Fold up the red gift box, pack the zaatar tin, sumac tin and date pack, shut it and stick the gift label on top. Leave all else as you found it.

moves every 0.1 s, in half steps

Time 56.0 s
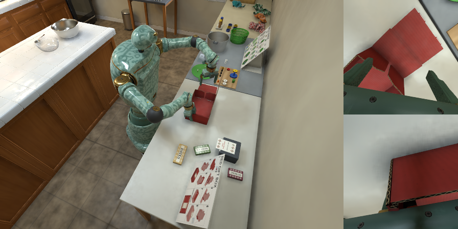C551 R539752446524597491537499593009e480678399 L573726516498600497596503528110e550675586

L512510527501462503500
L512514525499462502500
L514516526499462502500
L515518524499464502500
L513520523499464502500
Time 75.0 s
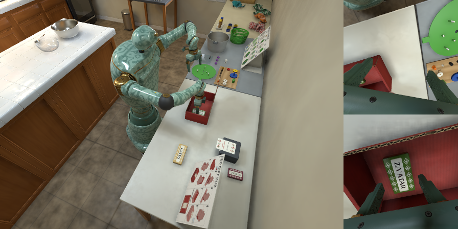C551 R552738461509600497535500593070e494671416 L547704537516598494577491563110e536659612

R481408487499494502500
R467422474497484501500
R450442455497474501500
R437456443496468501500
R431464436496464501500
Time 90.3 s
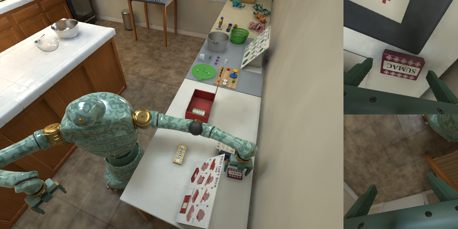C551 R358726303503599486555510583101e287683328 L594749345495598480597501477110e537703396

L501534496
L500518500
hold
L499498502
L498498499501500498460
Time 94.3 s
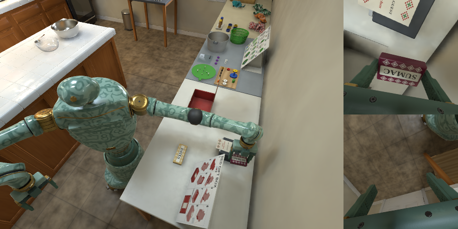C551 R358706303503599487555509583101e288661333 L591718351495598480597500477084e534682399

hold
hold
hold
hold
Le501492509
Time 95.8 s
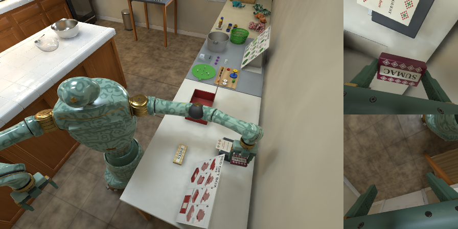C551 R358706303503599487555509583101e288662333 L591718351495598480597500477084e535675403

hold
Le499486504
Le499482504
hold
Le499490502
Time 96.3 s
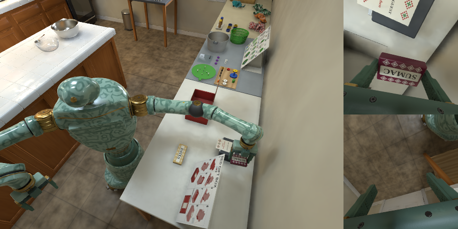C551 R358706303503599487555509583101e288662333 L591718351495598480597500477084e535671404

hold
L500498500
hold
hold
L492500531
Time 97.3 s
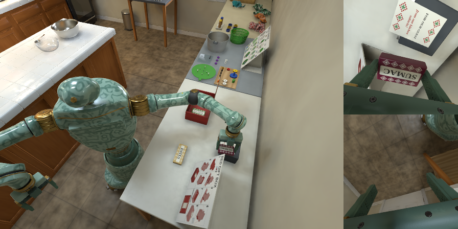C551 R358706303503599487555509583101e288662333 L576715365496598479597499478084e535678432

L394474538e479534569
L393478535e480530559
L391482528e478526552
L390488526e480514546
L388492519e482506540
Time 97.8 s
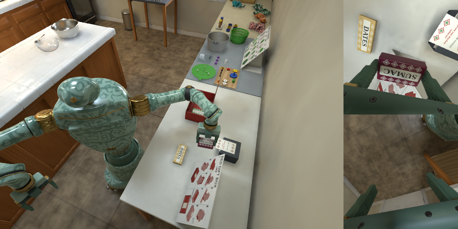C551 R358706303503599487555509583101e288662333 L546710374496598480597499478084e529685448

L387496510e486504529
L387496491500502500500e496498511
L390496475500504500500e507490485
L395496460501508498500e521480463
L400494445499512496500e529470440
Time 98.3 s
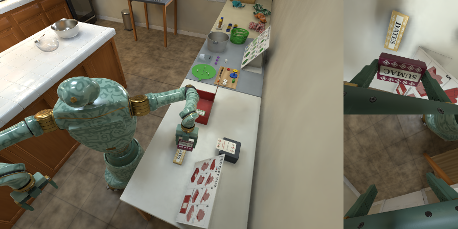C551 R358706303503599487555510583101e288662333 L518710369497598480597497474084e529683448

L406494434500514494500e533464416
L410494429498514493500
L411494427498512495500
L413494426498512495500
L411494425500512494500
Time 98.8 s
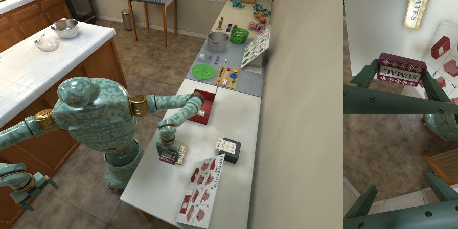C551 R358706303503599487555510583101e288662333 L495709350501598480593491463084e536673421

L413494426500512494500e493456367
L414494429498512495500e479456375
L419494434498512495500
L437494449497508497500
L457496464499506497500
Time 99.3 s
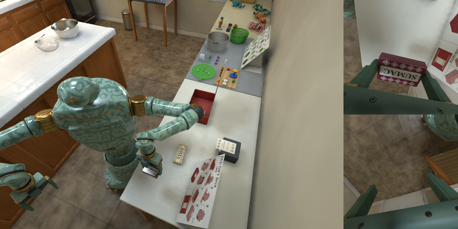C551 R358706303503599487555510583101e288662333 L477708335505598480589487456084e531663391

L479498482
hold
hold
L499498502
B500500501
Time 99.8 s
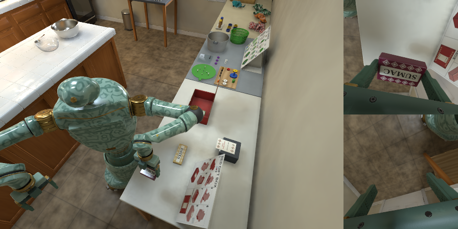C551 R358706303503599487555509583101e288662333 L474708333505598480588487454084e529662387

B495504509
B487511523
B478518538
L506498508497500501500 B470524551
L502498505 B465528559
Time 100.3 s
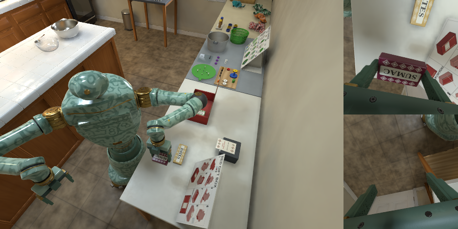C551 R379706311505599487544509589101e303662333 L490708355507598480593486466084e537662410

B463530564
B464529563
B467526557
B473521545
B482515531
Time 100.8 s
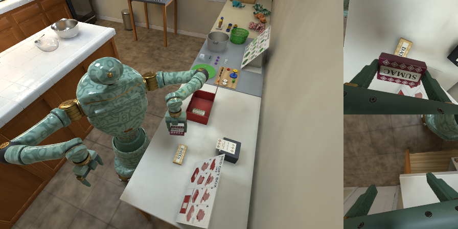C551 R410706330507599488526510596101e332662336 L511708395511598481598487485084e546663461

B491508516
B495506511
B493512520
B487522535
B481530548
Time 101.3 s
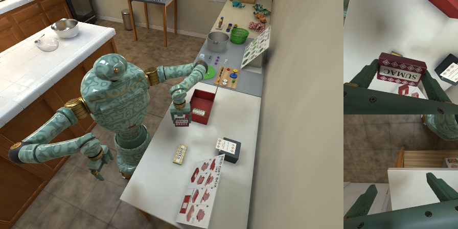C551 R424706339509599489517509598101e345662338 L519708412513598483599486493084e548662480

B477535557
B476537561
B476536560
B478534556
B482528547
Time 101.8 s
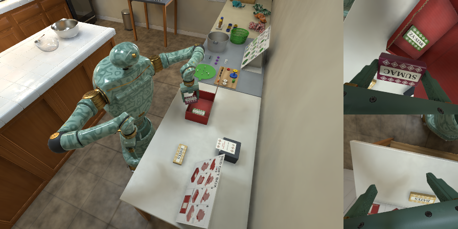C551 R457706366510599491496510599101e380662349 L534708458516598486598487514084e548663530

B488520533
B494511517
B497508511
B497513520
B495524536
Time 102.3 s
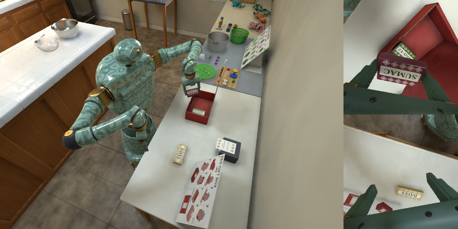C551 R469707376511599492488509599101e394662354 L538708474517598488596486522084e546662549

B492534552
B490541562
B489544567
B489543566
B490539561
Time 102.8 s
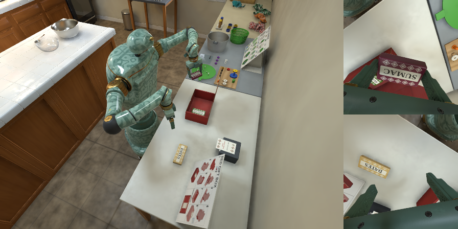C551 R502706412512599495466509594101e433662372 L547708523519598491589487543084e538662595

B492533550
B495523535
B498511516
hold
hold
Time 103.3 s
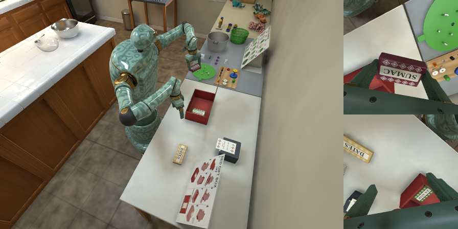C551 R512706427513599495458510590101e449662384 L548708541520598493585487551084e531663617

hold
hold
hold
hold
R500512481500492500500 L500504475499508502500
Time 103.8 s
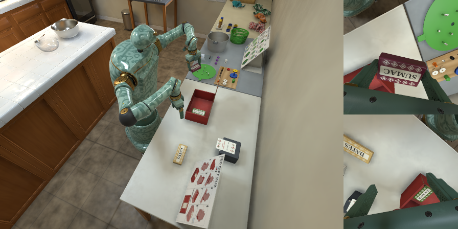C551 R511706426513599496458509590101e449662383 L548708541520598493585486551084e531662617

R500526462501482503500 L503510448499516502500
R502542437503474503500 L505516417499526504500
R505550424503468503500 L503520398496532505500
R505556417501464503500 L504522389496536505500
R505554417501462503500 L506524390497536503500
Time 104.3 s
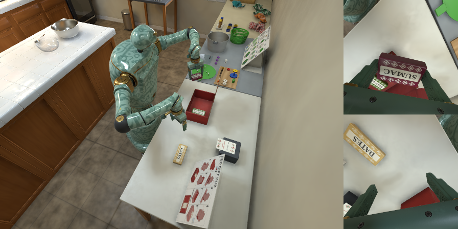C551 R513719408510599501435506576101e442671380 L549713517512598488596491526084e541665598

R503556417503462503500 L506524388496538505500
R503556417503462503500 L504524387494536504500
R503556417501462503500 L504522389494536504500
R505554417501464503500 L504522389494536504500
R504552421501466503500 L506522390496536505500
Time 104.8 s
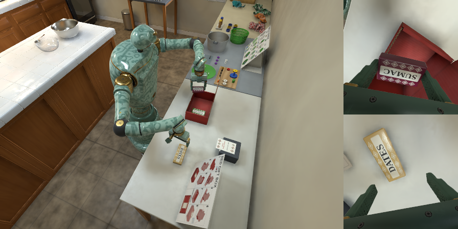C551 R514733386505600507413501549101e438679380 L550719487502598482600497493084e547672572

R506548428501468503500 L506524390497536503500
R504538444499474502500 L504522394497534503500
R502524463500482500500 L504520402495532502500
R502510482 L504514425495524502500
L504510451496516501500
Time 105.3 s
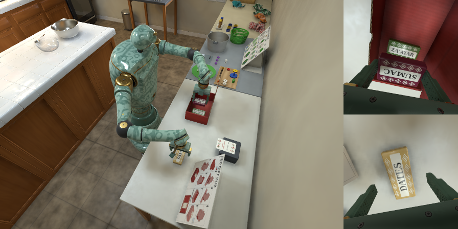C551 R514741375503600509406500534101e441683380 L551725463493598481594500467084e543679546

R499498502498500499500 L501504477498508499500
hold
hold
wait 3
R501498503 L501498503
hold
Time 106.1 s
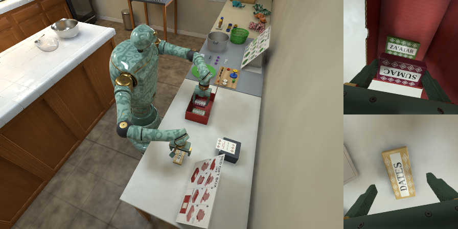C551 R514741375503600508406500534101e441683380 L552725461493598481594500465084e542680543

hold
L499498502
hold
R499504502 L499502502
R499524502 L498524499
R501546504500502500500 L498550499
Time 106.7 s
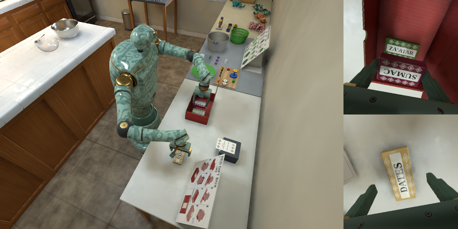C551 R515743376503600508406500534101e442684380 L552727462493598481594500465084e542681543

R501554504 L496570499
R501544504500500500460 L496576499
R499524504500500500460 L496562499
R499508502500500500460 L497544501
R500498500500500500476 L499530502
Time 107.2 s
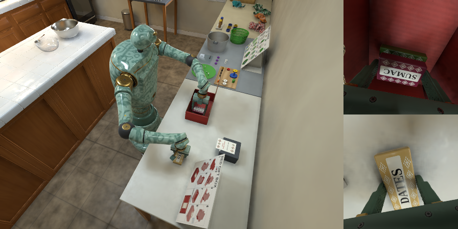C551 R515752376503600508406500535055e443687381 L551745461493598481594500465084e540691543

L499524502500500500512
hold
hold
L499498502
L499496502
L500472500
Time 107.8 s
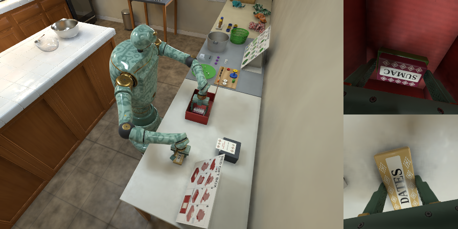C551 R515752376503600508406499535055e443687381 L551747461493598481594500465096e540693543

L500442500
R497498501 L499416502
L500406506500498500460
L505418534501490496460
L512440565503480492460
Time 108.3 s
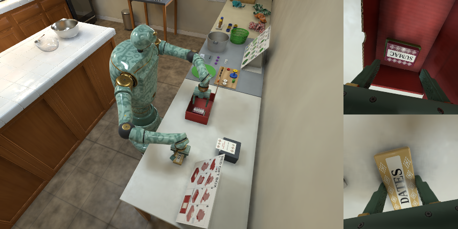C551 R515752376503600509406499535055e443687381 L552728464495598481595499468066e543682546

L517458586501474490479
L523468594502472488500
L526472598504474489500
L527474600505474491500
L528474598505476491500
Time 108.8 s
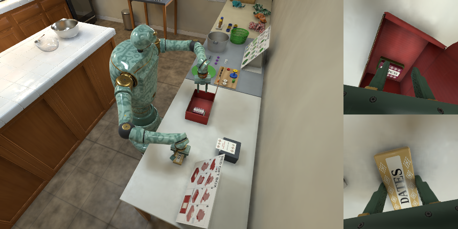C551 R515752377503600509406499535055e443687381 L558719488509598483599489491045e547674569

L530474599503478491500
L530474599503480492500
L530474599503480492500
L528476598504482493500
L528476598504484495500
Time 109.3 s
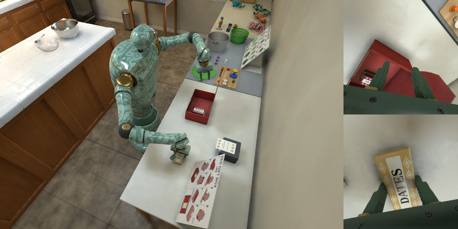C551 R515752377503600509406499535055e443687381 L566712513520597487598481508045e544668591

L528476598503486497500
L527476596501488496500
L521480581501492496500
L514484560503494497500
L508490532
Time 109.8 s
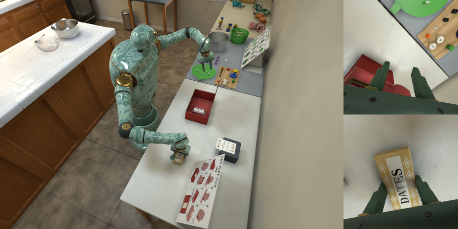C551 R515752377503600508406499535055e443687381 L572707534524597490596478517045e537667608

hold
L499500502500500500500
hold
R499492502
R502470505
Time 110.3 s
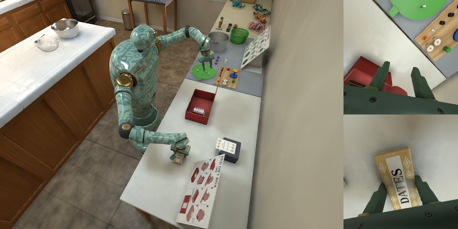C551 R515752377503600508406499535055e443687381 L572706536524597491596478517045e537667609

R506446515500504500500e499474497
R516442541500518500500
R526450568500530500500
R533458583500536500500
R534460586500536500500
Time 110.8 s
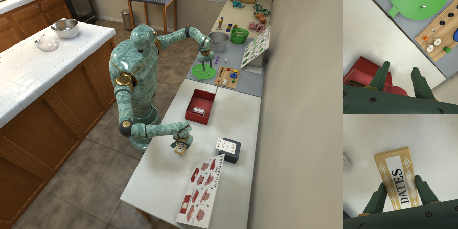C551 R520739389504600507414500551055e446682381 L572706536524597491596478517045e537667609

R534460586500536500500
R534460586500536500500
R532462585500538500500
R532464587500538500500
R532468587501538498500
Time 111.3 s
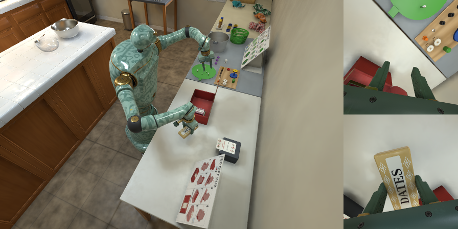C551 R529730411506600505436500577055e458677385 L572706536524597491596478517045e537667609

R530472586501536498500
R529476588503536499500
R529480588502538501500e561466538
R530484591500538500500
R530488591500536500500
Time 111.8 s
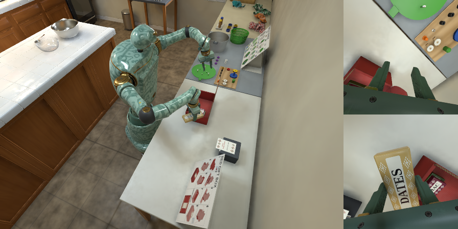C551 R537725434508600502466500594055e473669393 L572706536524597491596478517045e537667609

R532492591501536498500
R533496589501536498500
R535498590501538498500
R537500591500538500500
R539500589501536498500
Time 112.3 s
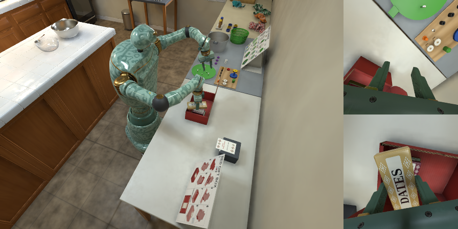C551 R547724458508600499499501600055e489663410 L572706536524597491596478517045e537667609

R542502588501536498500
R548502584501536498500
R549500578501534498500
R544498564501528498500
R533498547501522498500
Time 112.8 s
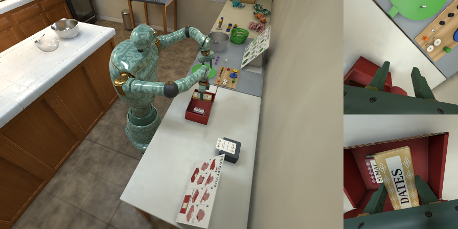C551 R559725479507600497530501595055e501662433 L573706536524597491596478517045e537667609

R517498525501512498500
hold
hold
R499498497500500500500
R500504500 L503496497499502502500
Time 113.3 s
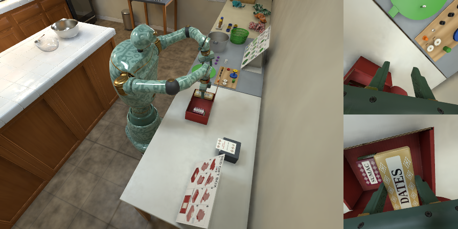C551 R561725482508600497535500594055e502662437 L572706536524597491596478517045e537667609

R500526500 L516488478496510505500
R499554497 L532476456495520509500
R499578497 L546462440492528512500
R499588497 L555452432489532513500
R498580499 L557450431489534515500
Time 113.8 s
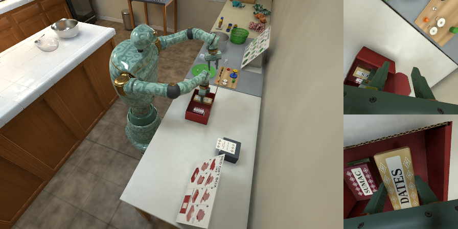C551 R561740482508600497535501594055e504671437 L582699524513598482599487500045e542665596

R497562501501498498500 L554456434489536515500
R497544501 L544470439489536513500
R497532501500500500513 L529486445490534511500
R500516500 L513500456490528509500
R499500502 L501510466493520508500
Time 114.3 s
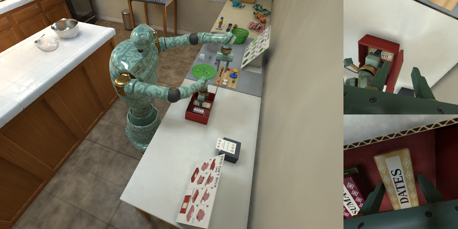C551 R561752482508600497535500594068e504679438 L592693509492596472596499470045e546664572

R497470501 L498508482497512503500
R496440501
R496414501 L497498501
R494402500500498500477 L497498501500498500500
R489406482501492498500
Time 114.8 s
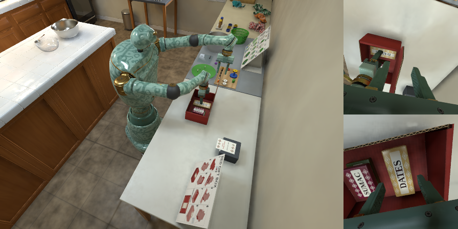C551 R561736482508600497534500594051e503669436 L591694507489595471594500466045e546664569

R484418461502482494500
R478436435505474491500
R475448420506468489500
R474456409506466489500
R472458408506466489500
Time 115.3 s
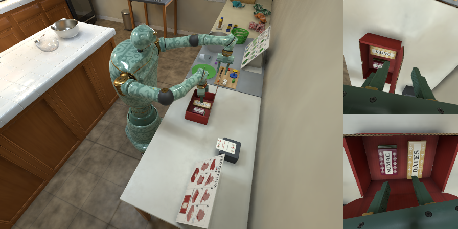C551 R555719466517598504511494599045e492662415 L591694507489595471594500466045e546664569

R474460409506466489500
R475464413506464489500
R478468416506464489500
R480470421504466489500
R484474429504466489500
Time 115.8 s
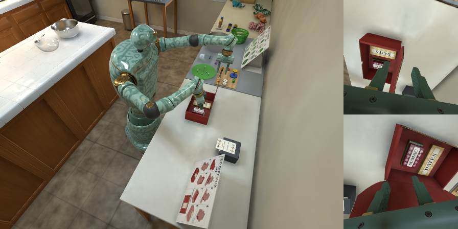C551 R549710443525596515479490597045e476666396 L591694507489595471594500466045e546664569

R488476435506466489500
R493478439506466487500 L499500502
R495482446506466487500
R498484451506466489500
R500484456504466489500
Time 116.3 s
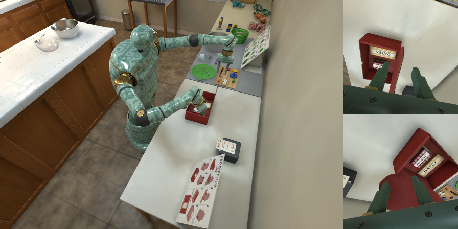C551 R547705428528592529449489585045e466671389 L591694507489595471594500466045e546664569

R505486461505466487500
R509488467506466487500
R513488473506466487500
R516488478505466487500
R519490481505466487500
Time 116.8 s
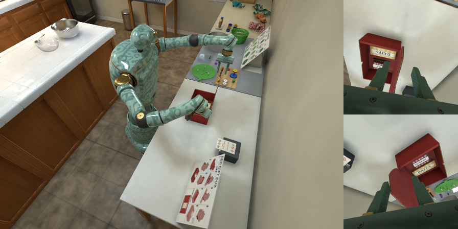C551 R550701419527586542424493564045e466675389 L592694507489595471594500466045e546664569

R524488485506466487500
R527488488506466489500
R528490493504468489500
R525490496503474491500
R518492498503480492500
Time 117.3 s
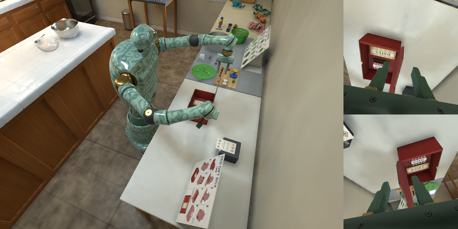C551 R557699416521582554408498539045e477675396 L592694507489595471594500466045e546664569

R509494499
hold
R500498500
hold
hold
R502520513 L495524490
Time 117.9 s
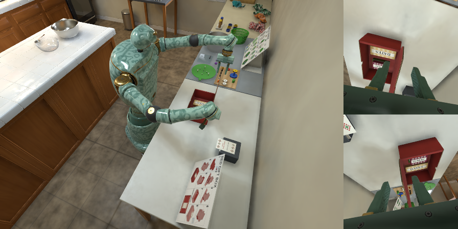C551 R559698416520581555406500535045e479674398 L592694507489595471594500466045e546664569

R506540525e497520497 L492548480500502500500
R507548530e497524497 L493558477
R506540525501500498500e497522497 L494548479
R503524516 L496528488
L497508497
